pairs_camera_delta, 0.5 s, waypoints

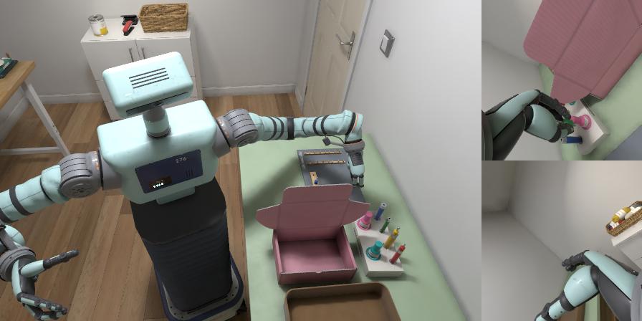R -310 211 550, 99 -15 -1, 10 73 -68, 81, tips 13 -10 103, 18 89 104, 3 90 105. L 382 73 1037, 24 66 72, -10 -72 69, 6, tips 14 -30 104, 20 -49 105, 5 -49 106. Base. Camera 1804, -2 -70 -72

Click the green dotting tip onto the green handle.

R: position x=+1 y=+0 z=+0 | L: position x=+90 y=+45 z=-63 rotation rx=-0.8 ry=-6.3 rz=-5.2 grip=-6 thumb thumb_x=+0 thumb_y=-15 thumb_z=-6 index index_x=-1 index_y=+7 index_z=-2 middle middle_x=+0 middle_y=+7 middle_z=-3 | base forward=+0 left=+0 turn_left=+0.0
